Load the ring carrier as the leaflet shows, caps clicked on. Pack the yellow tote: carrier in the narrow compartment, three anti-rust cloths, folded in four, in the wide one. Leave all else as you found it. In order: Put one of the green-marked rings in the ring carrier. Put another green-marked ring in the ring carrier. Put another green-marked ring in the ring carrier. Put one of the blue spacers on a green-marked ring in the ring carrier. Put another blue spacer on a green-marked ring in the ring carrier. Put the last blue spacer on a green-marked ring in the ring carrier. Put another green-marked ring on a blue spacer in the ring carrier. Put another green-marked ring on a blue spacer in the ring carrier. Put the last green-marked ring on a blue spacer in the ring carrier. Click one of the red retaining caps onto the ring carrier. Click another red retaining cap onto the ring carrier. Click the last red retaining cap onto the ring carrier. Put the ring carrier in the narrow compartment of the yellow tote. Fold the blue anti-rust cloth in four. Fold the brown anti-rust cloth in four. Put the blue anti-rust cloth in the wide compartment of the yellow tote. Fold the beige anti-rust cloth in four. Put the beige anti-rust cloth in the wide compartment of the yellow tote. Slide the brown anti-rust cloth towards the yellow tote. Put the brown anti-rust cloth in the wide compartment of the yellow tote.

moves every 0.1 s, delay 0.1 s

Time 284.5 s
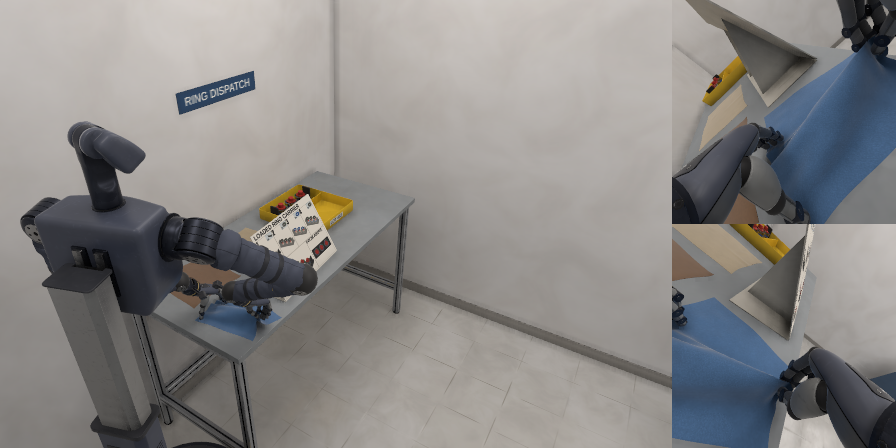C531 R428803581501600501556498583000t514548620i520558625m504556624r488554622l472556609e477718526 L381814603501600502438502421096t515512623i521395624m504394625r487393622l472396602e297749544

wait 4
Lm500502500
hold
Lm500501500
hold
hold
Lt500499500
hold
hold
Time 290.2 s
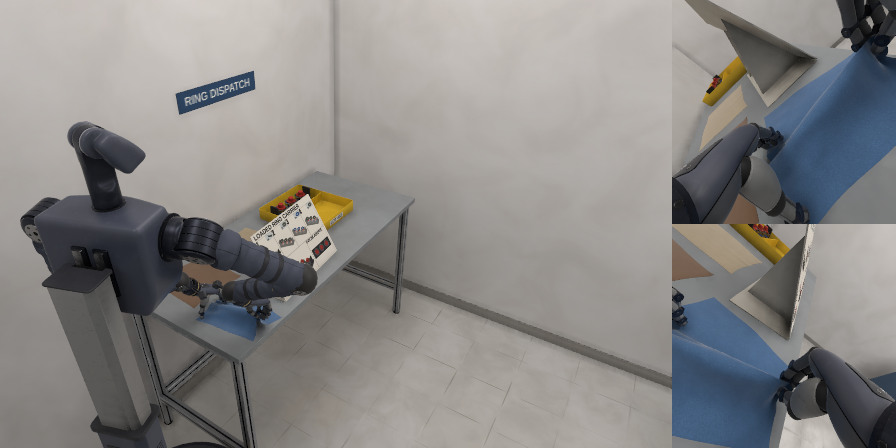C531 R428803581501600501556498583000t514548620i520558625m504556624r488554622l472556609e477718526 L381813603501600502438502421096t516509623i521395624m504394626r487393622l472396602e297749544

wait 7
Lt499499501
Lm500500499
Lt499499500
hold
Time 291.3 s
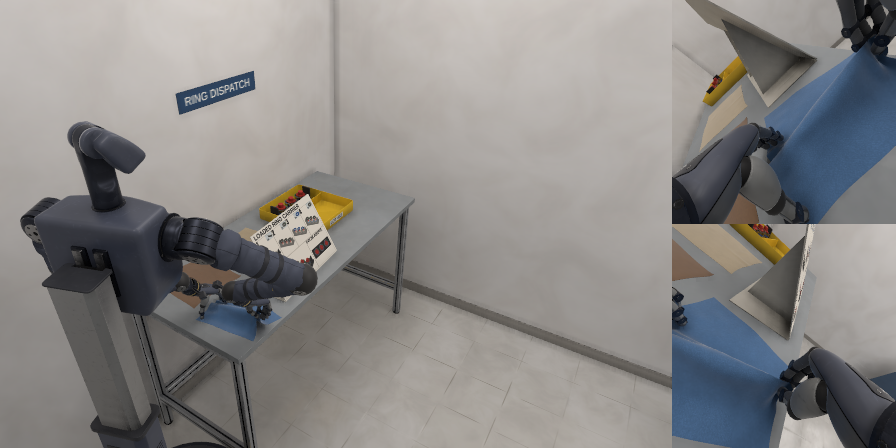C531 R428803581501600501556498583000t514548620i520558625m504556624r488554622l472556609e477718526 L381813603501600502438502421096t516508623i521395624m504394625r487393622l472396602e297749544

hold
Lm500501501
hold
hold
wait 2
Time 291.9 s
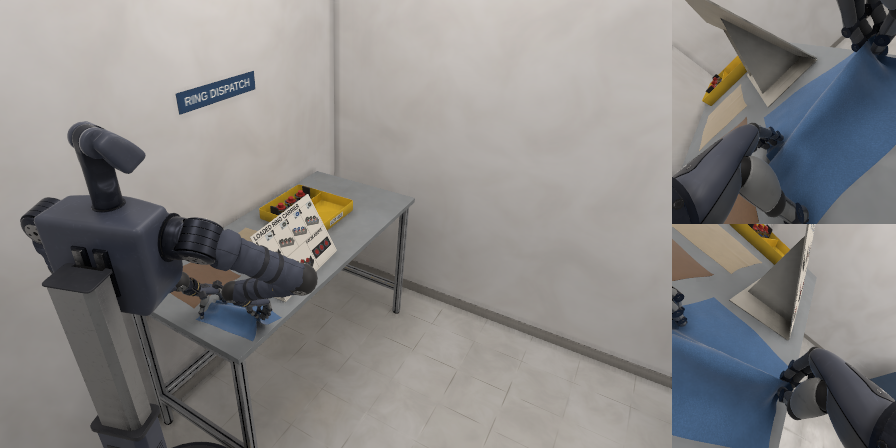C531 R428803581501600501556498583000t514548620i520558625m504556624r488554622l472556609e477718526 L381814603501600502438502421096t515509623i521395624m504394625r487393622l472396602e297749544

Lt500499501
Lm500501501
Lt500499500
hold
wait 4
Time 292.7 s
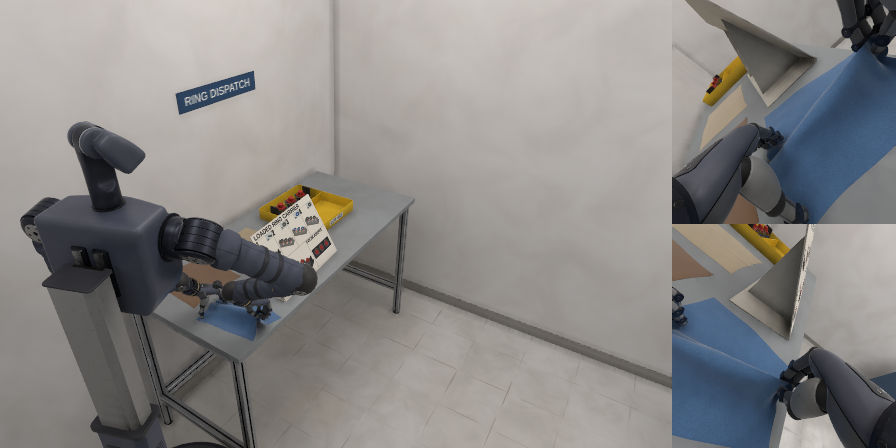C531 R428803581501600501556498583000t514548620i520558625m504556624r488554622l472556609e477718526 L381813603501600502438502421096t515508623i521395624m504394625r487393622l472396602e297749544

hold
hold
hold
hold
Lt501499501
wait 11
Lm500500499
hold
hold
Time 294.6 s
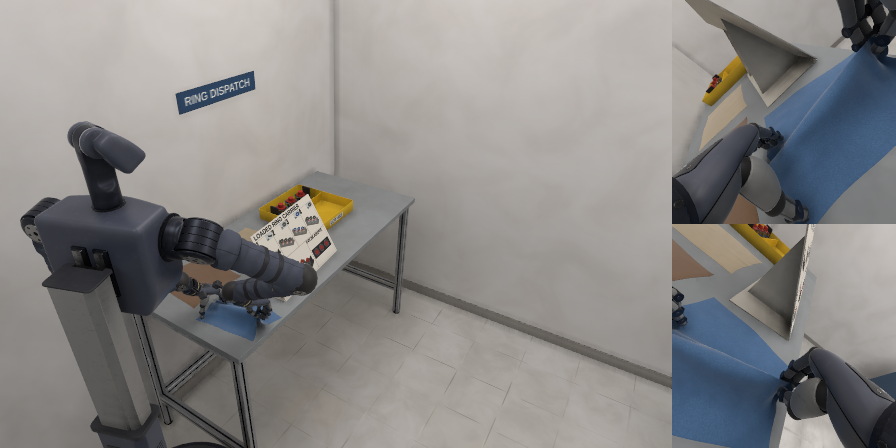C531 R428803581501600501556498583000t514548620i520558625m504556624r488554622l472556609e477718526 L381813603501600501438502421096t516508624i521395624m504394625r487393622l472396602e297748544

hold
Lm500500501
Lt500500499
hold
hold
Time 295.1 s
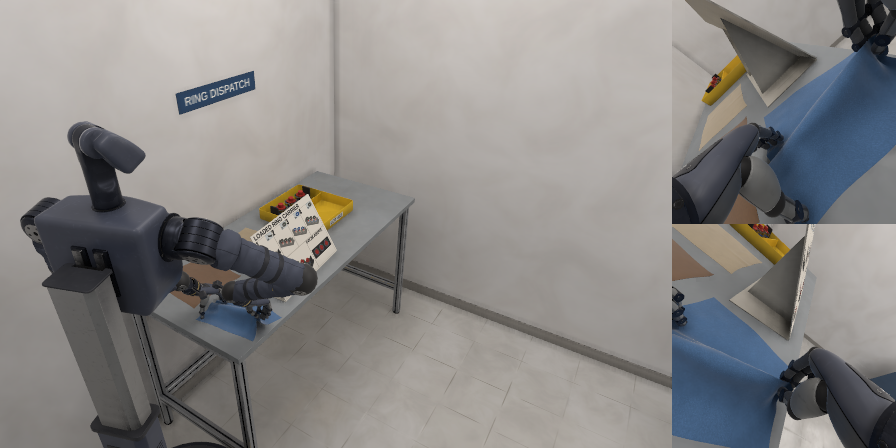C531 R428803581501600501556498583000t514548620i520558625m504556624r488554622l472556609e477718526 L381813603501600501438501421096t516508623i521395624m504393625r487393622l472396602e297748544

Lm500501501
Lt500499501
hold
hold
Lt500499500m499501500
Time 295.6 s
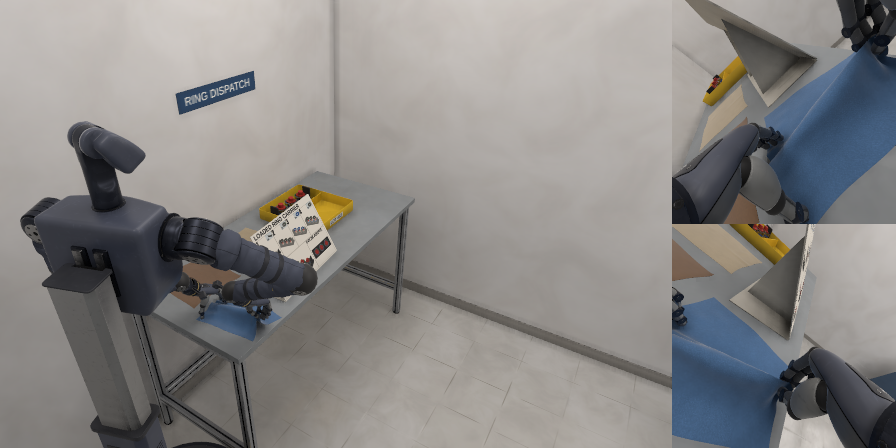C531 R428803581501600501556498583000t514548620i520558625m504556624r488554622l472556609e477718526 L381813603501600502438502421096t516508623i521395624m504393626r487393622l472396602e297749544

Lt500500499
hold
Lt500500501
Lt500499501
hold
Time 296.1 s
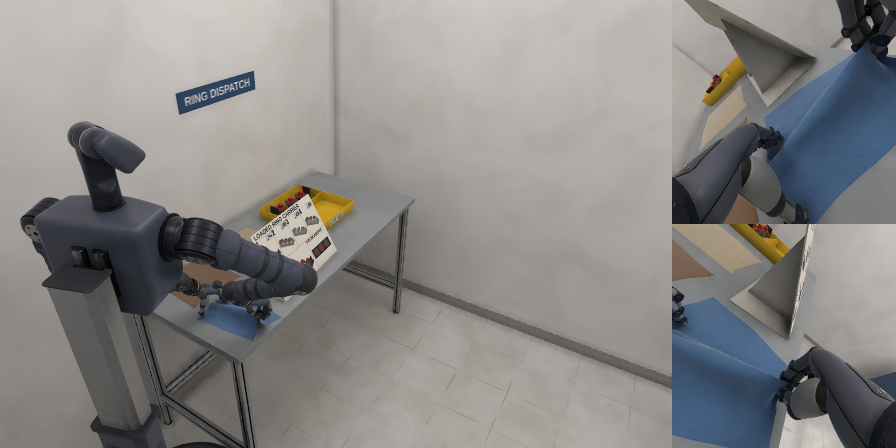C531 R428803581501600501556498583000t514548620i520558625m504556624r488554622l472556609e477718526 L381814603501600502438502421096t516508623i521395624m504394625r487393622l472396602e297749544

Lt500500499
Lm500501501
hold
hold
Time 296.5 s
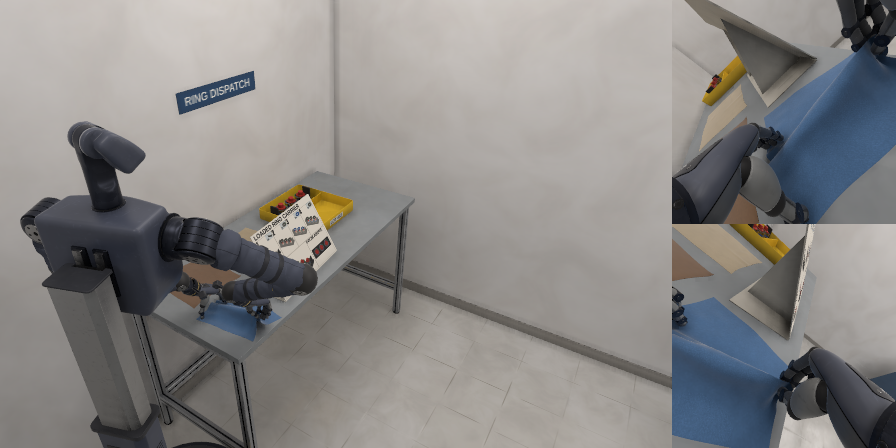C531 R428803581501600501556498583000t514548620i520558625m504556624r488554622l472556609e477718526 L381813603501600502438502421096t516508623i521395624m504394625r487393622l472396602e297749544

hold
hold
hold
Lt500500501m501501500
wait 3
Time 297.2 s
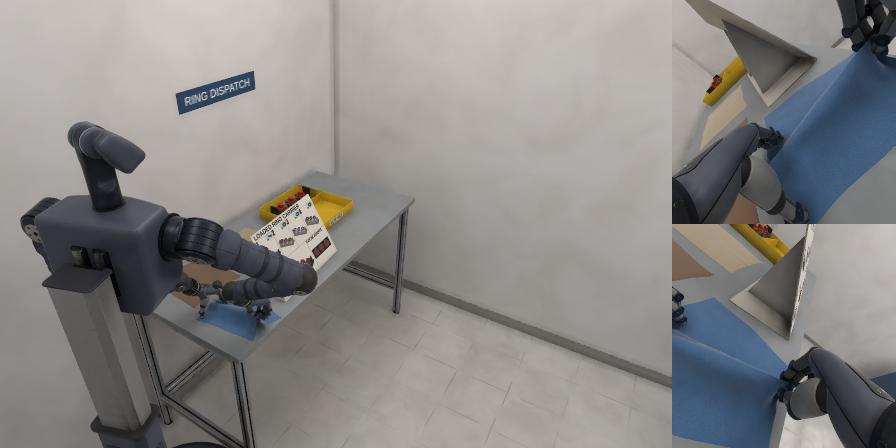C531 R428803581501600501556498583000t514548620i520558625m504556624r488554622l472556609e477718526 L381813603501600502438502421096t516508623i521395624m504394625r487393622l472396602e297749544

hold
hold
hold
hold
Lm499500500
hold
hold
hold
hold
hold
hold
Lm500501501
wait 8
Lm501500500
hold
hold
hold
hold
hold
hold
Lm499500500
hold
hold
hold
hold
hold
hold
Lm500501500
hold
hold
hold
hold
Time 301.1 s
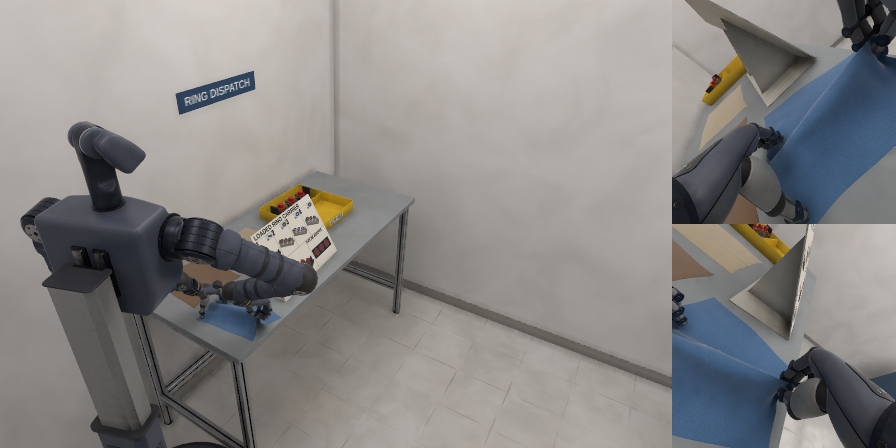C531 R428803581501600501556498583000t514548620i520558625m504556624r488554622l472556609e477718526 L381813603501600501438502421096t516508623i521395624m504394625r487393622l472396602e297748544

Lm500501501
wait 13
Lt501500499
Lm501500500
hold
hold
hold
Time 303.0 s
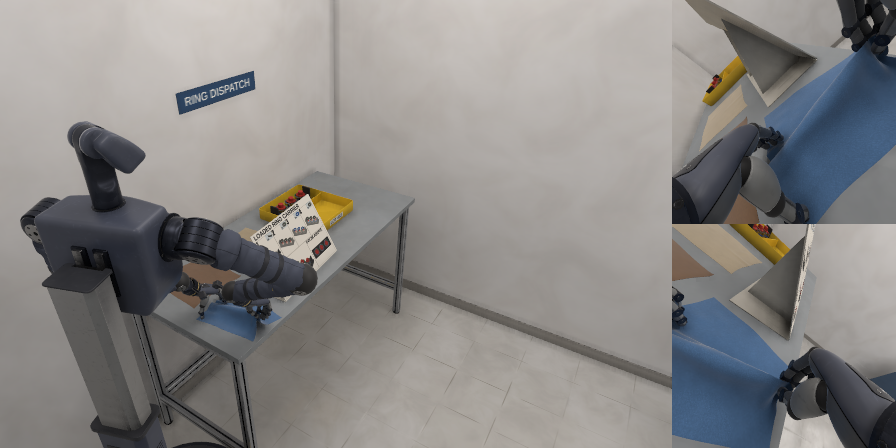C531 R428803581501600501556498583000t514548620i520558625m504556624r488554622l472556609e477718526 L381814603501600502438502421096t516508622i521395624m505393625r487393622l472396602e297749544

hold
Lt499500500
Lm500501500
hold
Lm499501501
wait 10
Lm500501500
hold
hold
Lt499500500
hold
hold
hold
hold
hold
hold
Lm500502501
hold
hold
hold
hold
hold
hold
Lt500500501
hold
hold
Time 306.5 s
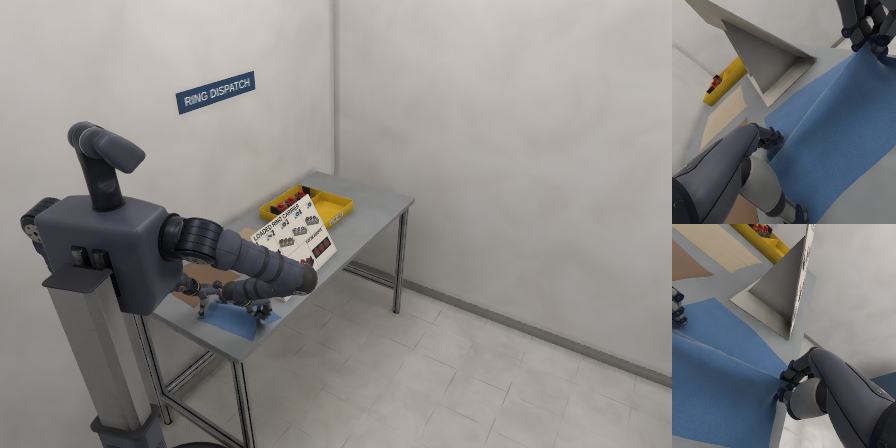C531 R428803581501600501556498583000t514548620i520558625m504556624r488554622l472556609e477718526 L381814603501600502438502421096t515508623i521395624m504394625r487393622l472396602e297749544

hold
L498502499501500500500
L498501498502500498500t501500499m501501500
L497501497503500498500
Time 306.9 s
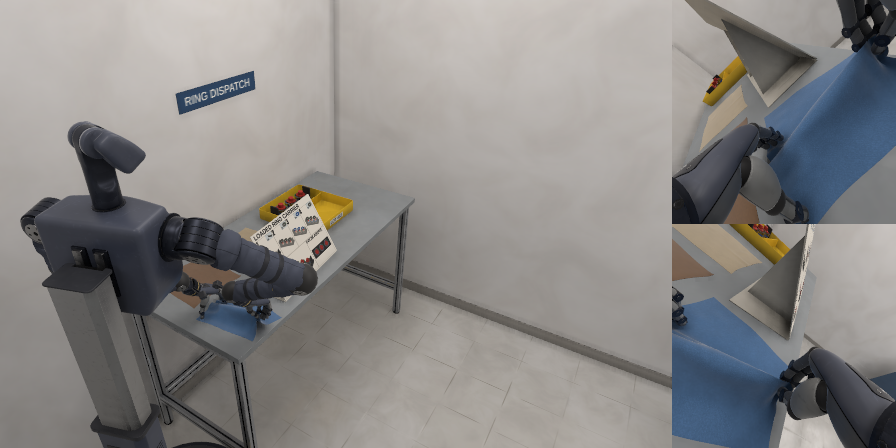C531 R428803581501600501556498583000t514548620i520558625m504556624r488554622l472556609e477718526 L381813603501600502438503421096t515508623i521395624m504395626r487393622l472396602e297749544

L496501496503500498500m500499499
L495502493t501499501
L494502491
L494502490
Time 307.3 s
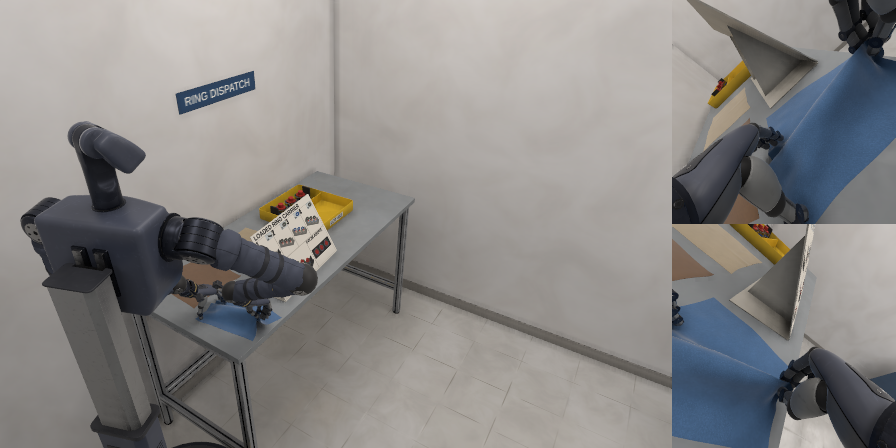C531 R428803581501600501556498583000t514548620i520558625m504556624r488554622l472556609e477718526 L380813601504600505438507422096t516508623i521395624m504394625r487393622l472396602e295749541

L493503490t501500500
L493503490t501501499
L493502491
L495499493
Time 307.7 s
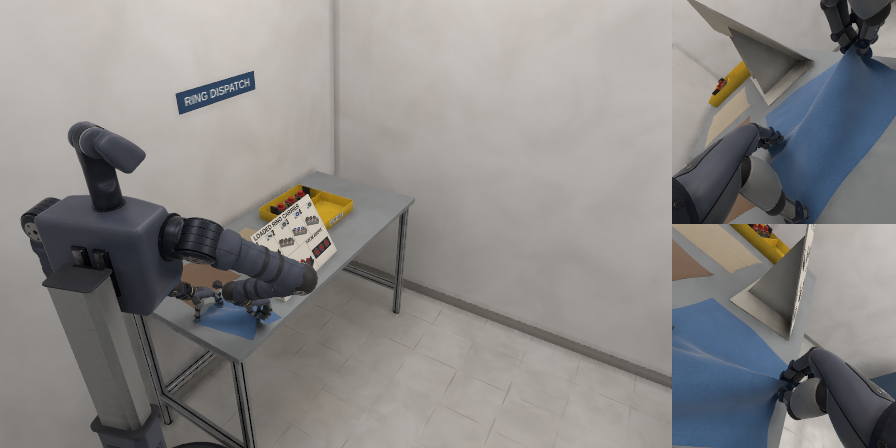C531 R428803581501600501556498583000t514548620i520558625m504556624r488554622l472556609e477718526 L378813598504600505438507422096t516506623i521395624m504394625r487393622l472396602e292749538

L498496497t499497501i500504501m500504500r500505500l500503502
L501493502499500500500t499498502
L504491507498500501500t499491502i500508501m500505500r500503500
L508492513497500503500t499492501i500513501m500511501r500509500l501507503
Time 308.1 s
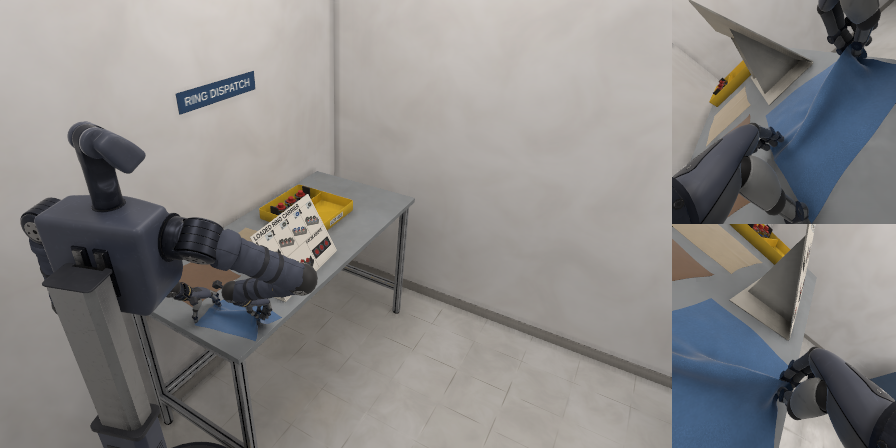C531 R428803581501600501556498583000t514548620i520558625m504556624r488554622l472556609e477718526 L377811596504600505438506421093t516505624i521398625m504397625r487397622l472398604e291749537

L511494518497500503500t499491500i500513500m500513500r500512500l501509504
L512496520498500502500t500491500i500511500m500512500r500512500l500508503
L510498518499500501500t500491500i500511500m500512500r500512500l500508503
L506498510t500491500i500511500m500512500r500512500l500509502
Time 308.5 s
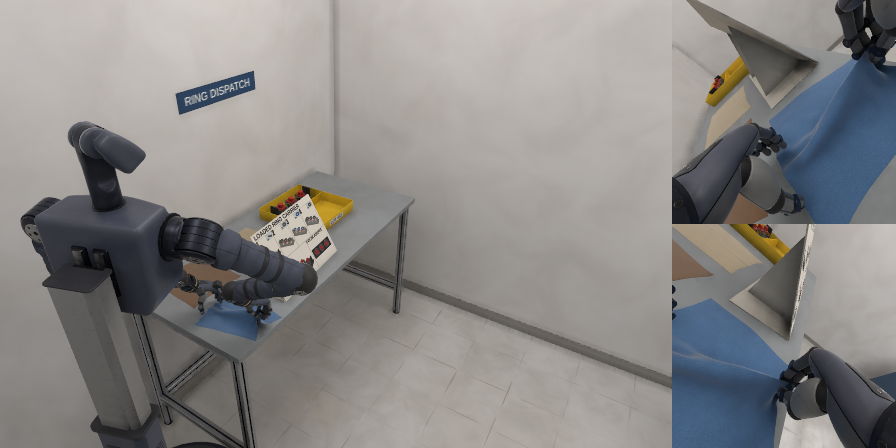C531 R428803581501600501556498583000t514548620i520558625m504556624r488554622l472556609e477718526 L381809603500600501438501421068t515495625i521413625m504411625r488409622l472407608e296748544

Lt500491500i500505500m500506500r500511500l500508501
Lt500498500i500504500m500505500r500505500
L500500500t500498500r500503500l500503500
Lt500499500m500501500l500504500
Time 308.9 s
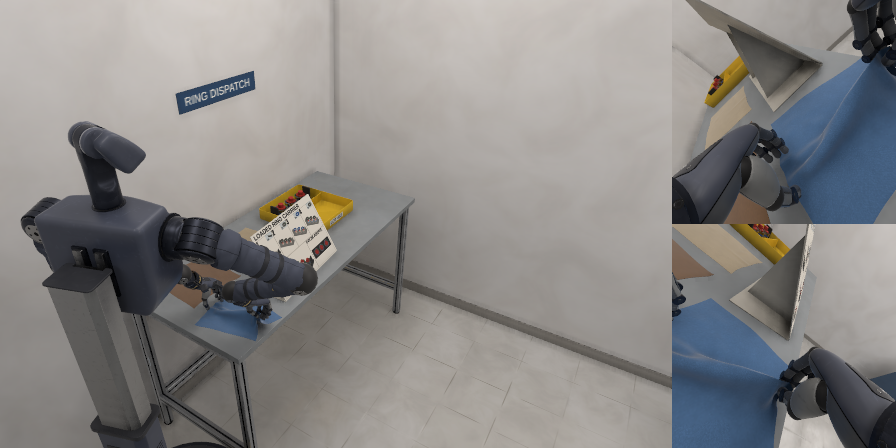C531 R428803581501600501556498583000t514548620i520558625m504556624r488554622l472556609e477718526 L382808606500600501438500421048t515485625i521422625m504421625r488422622l472417609e298748546

Li500501500m500502500r500502500l500502500
L502502502t500495499i500503500l500503500
L504505504t501486497i500508498m500505499
L505507504499500499500t500496500i500502500m500501500
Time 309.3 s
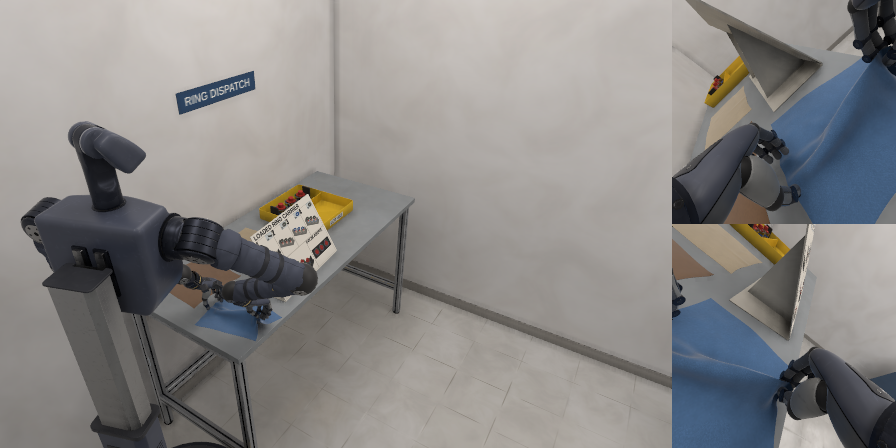C531 R428803581501600501556498583000t514548620i520558625m504556624r488554622l472556609e477718526 L383809606500600501438500421044t515483625i521425626m504424625r488424622l472420609e299748547

L504507503t500503500i500497500
L501507502t499507501
L500507501
hold
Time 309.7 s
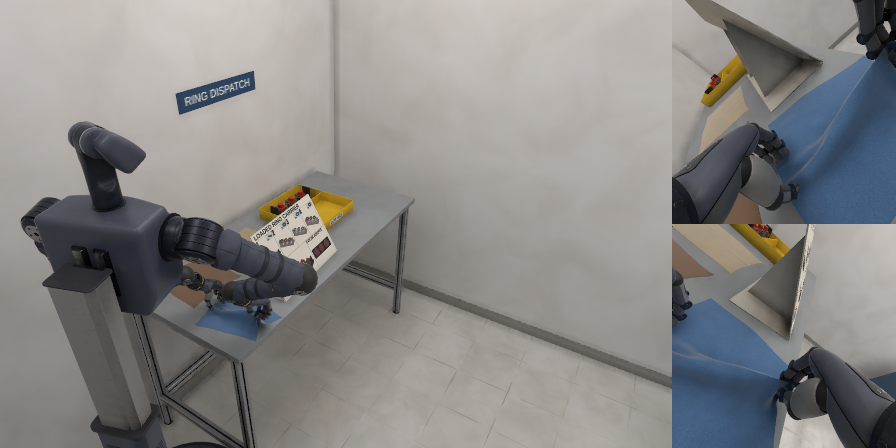C531 R428803581501600501556498583000t514548620i520558625m504556624r488554622l472556609e477718526 L384812607501600500438500421040t515480624i521425625m504425625r488424622l472422610e301748548

hold
hold
L500500500
L500501500
hold
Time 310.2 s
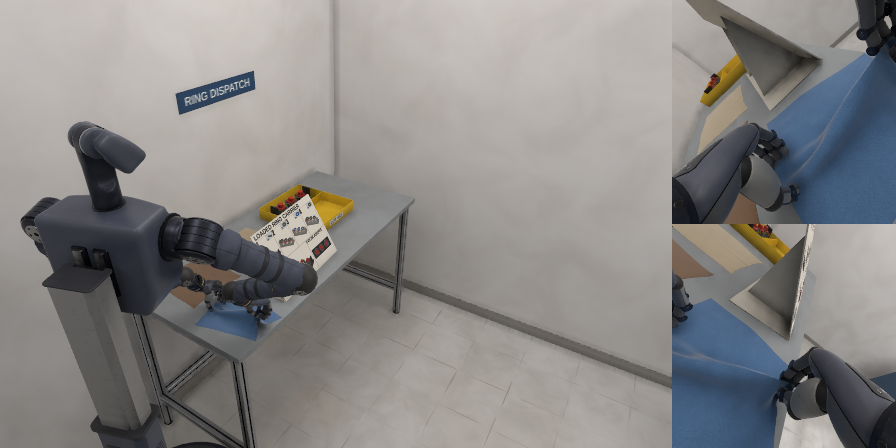C531 R428803581501600501556498583000t514548620i520558625m504556624r488554622l472556609e477718526 L384813608501600500438500421042t515482624i521425625m504425625r488424622l472422610e301748548

L500501500
L500502500
hold
Lm499499500
hold
Lt500499500
L499503500t500495500i500504500m500504500r500505500l500504500
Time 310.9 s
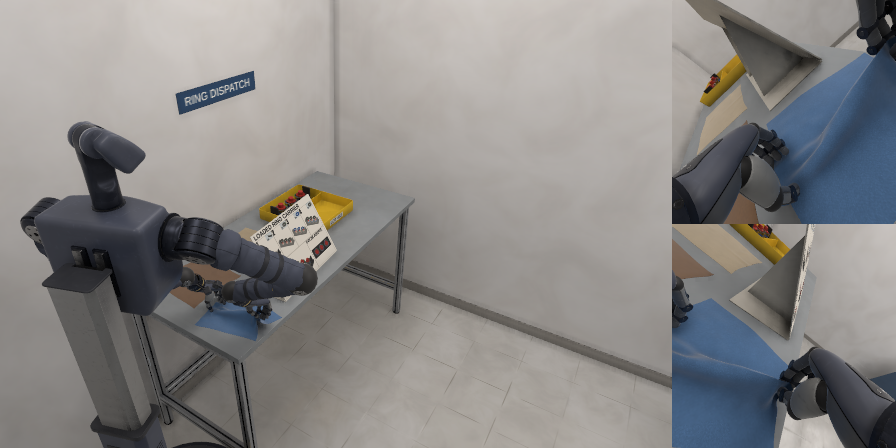C531 R428803581501600501556498583000t514548620i520558625m504556624r488554622l472556609e477718526 L384813608501600500438500421043t515482624i521425625m504425625r488424622l472422610e301748548

hold
Li500504500m500504500r500505500l500504500
L500502500t501495500i500504500m500504500r500505500l500504500
Li500504500m500504500r500505500l500504500
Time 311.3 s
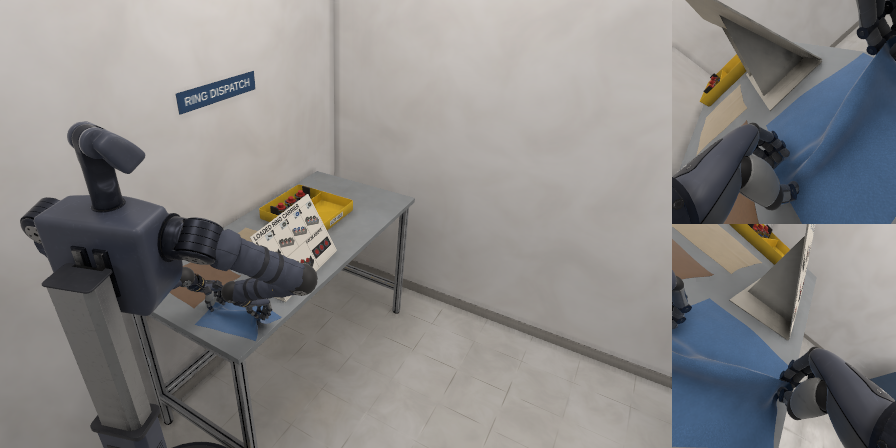C531 R428803581501600501556498583000t514548620i520558625m504556624r488554622l472556609e477718526 L384813608501600500438500421036t515480624i521429625m504429625r488429622l472426610e301748548

Lt500496500i500504500m500504500r500505500l500505500
Lt500495500i500504500m500504500r500505500l500505500
Li500504500m500504500r500505500l500506500
L499503500t500495500i500504500m500504500r500506500l500506500
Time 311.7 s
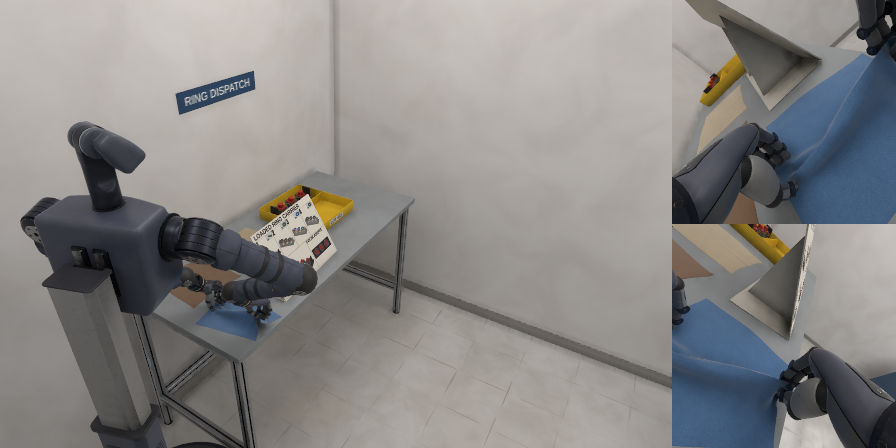C531 R428803581501600501556498583000t514548620i520558625m504556624r488554622l472556609e477718526 L384813608501600500438500421027t515476624i521434625m504434625r488436622l472432610e302748548

Lt500495500i500504500m500504500r500506500l501506500
Lt501494500i500504500m500504500r500506500l501506500
L499502500t500493499i500504500m500504500r500506500l500506500
Lt500493499i500504500m500504500r500506500l500506500
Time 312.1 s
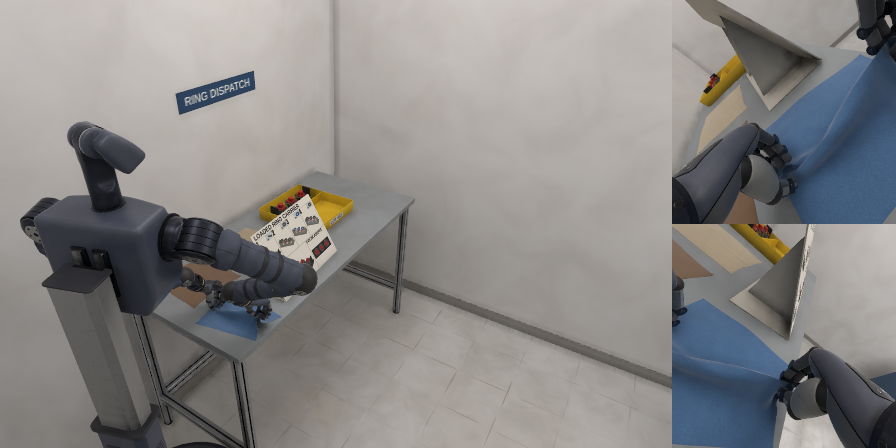C531 R428803581501600501556498583000t514548620i520558625m504556624r488554622l472556609e477718526 L384813607501600500438500421019t515473625i521439625m504439625r488443622l473440610e302748548

Lt500494500i500504500m500504500r500506500l500506500
L500502500t500496500i500505500m500504500r500506500l500506500
Lt500495500i500505500m500505500r500505499l500506499
Lt501494500i500505500m500505500
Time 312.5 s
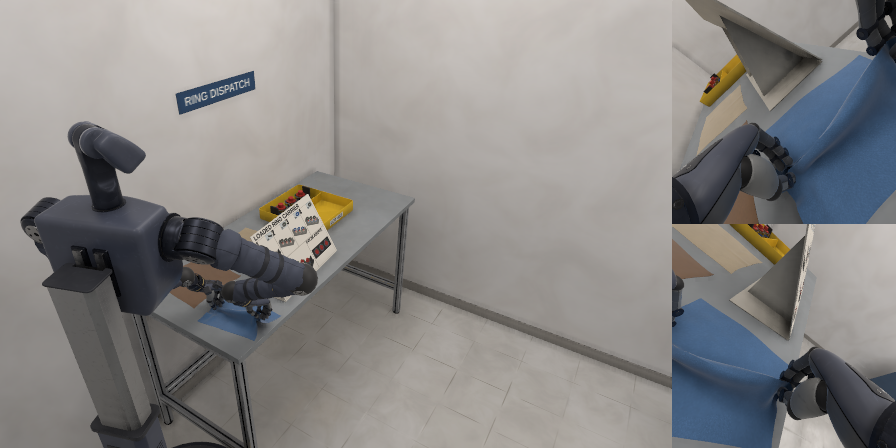C531 R428803581501600501556498583000t514548620i520558625m504556624r488554622l472556609e477718526 L384813608501600500438500421008t514467625i521444625m504444625r487451622l472448610e301748548

L499503500t501494500i500505500m500505500
Lt500493500i500506500m500505500
L499503500t500492500i500506499m500505500
Lt500491499i500506498m500505500
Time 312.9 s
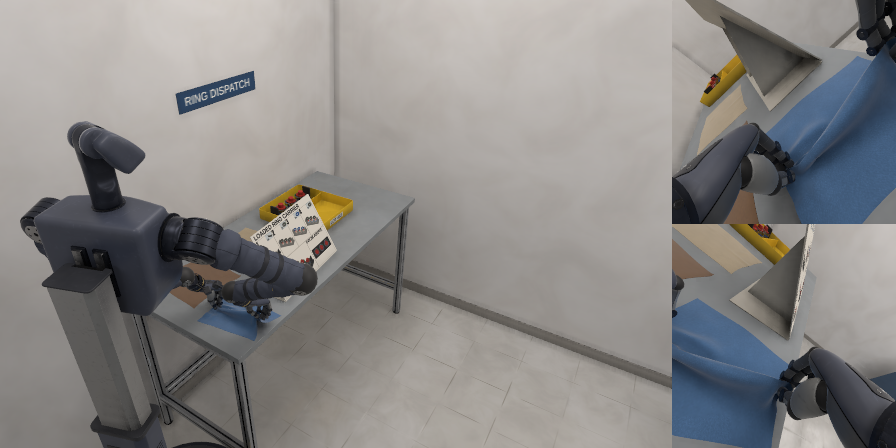C531 R428803581501600501556498583000t514548620i520558625m504556624r488554622l472556609e477718526 L384813607501600500438501421000t515464626i521448626m503449626r487453621l472451609e301748548

L499503500t501487496i499507497m501503498
Lt503473489i498515494m501507496
Lt504462481i497521490m501510494
Lt505460479i498523489m501511494
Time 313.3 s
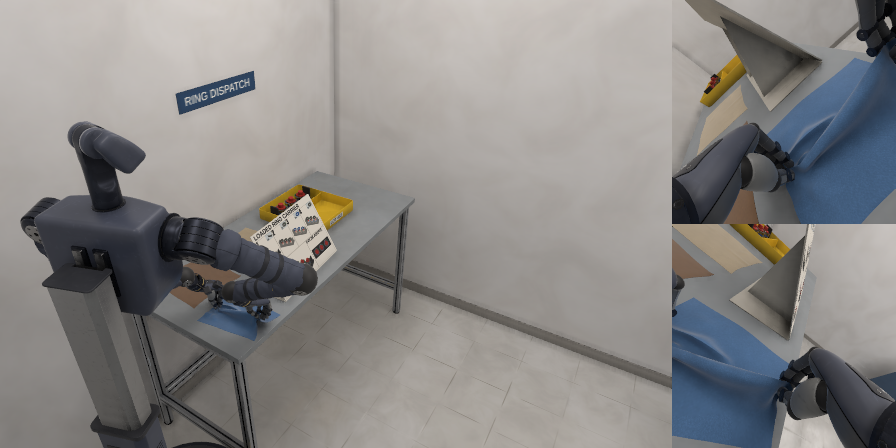C531 R428803581501600501556498583000t514548620i520558625m504556624r488554622l472556609e477718526 L384813608501600500438501421000t514462626i520448626m503451625r487453621l472451609e301748548

Li498523489
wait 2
L499500500
L498498500
L498494500
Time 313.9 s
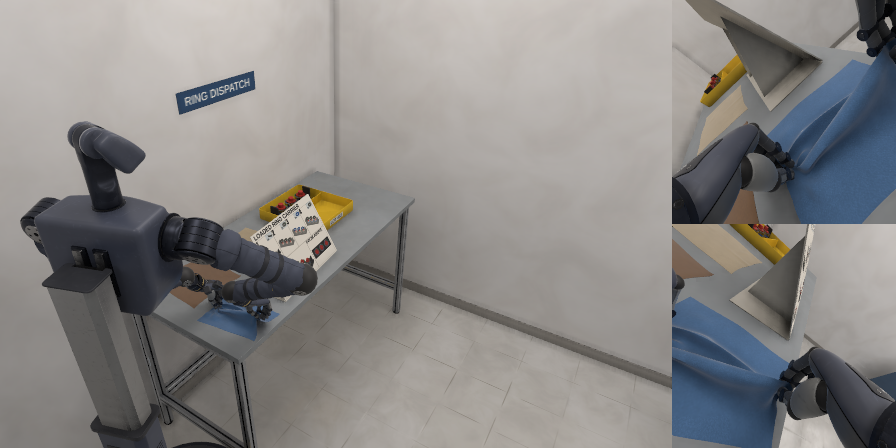C531 R428803581501600501556498583000t514548620i520558625m504556624r488554622l472556609e477718526 L384813608501600500438500421000t514461625i522448626m502452625r488453621l472451609e301748548

L497490501
L497487503501501501500
L497487505
L497487505500502501500
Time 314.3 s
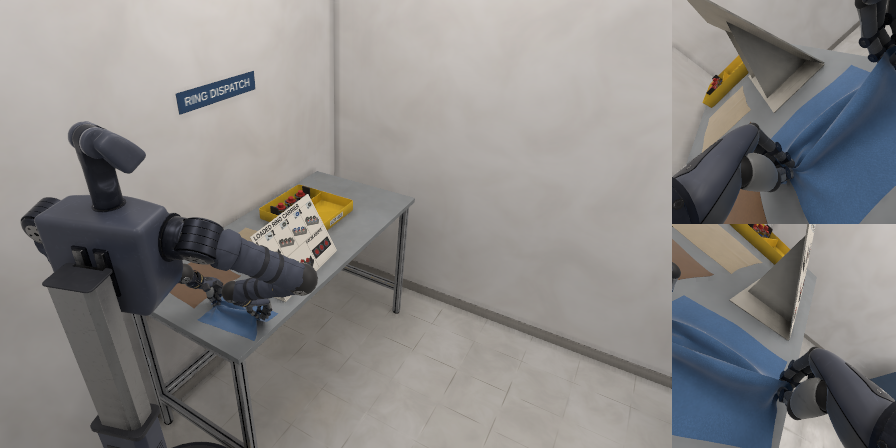C531 R428803581501600501556498583000t514548620i520558625m504556624r488554622l472556609e477718526 L383809608500600500438500422000t514459625i522448626m502452625r488453621l472451609e300748548

L496488505500502500500
L497492504500502500500
L498496503
hold
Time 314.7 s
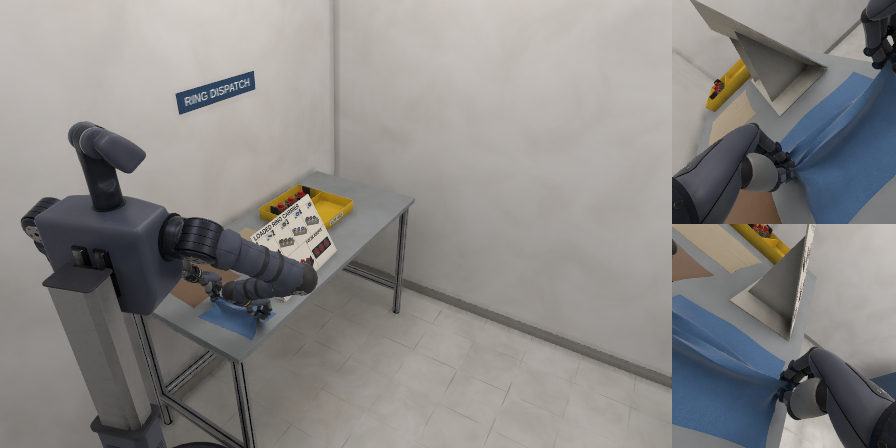C531 R428803581501600501556498583000t514548620i520558625m504556623r488554622l472556609e477718526 L382804610500600501436500423000t514459625i522448626m502453625r488453621l472451609e297747550

hold
hold
R500496498500499500500 L499495500500499500500
R499491497500498500500e505494501 L498490498
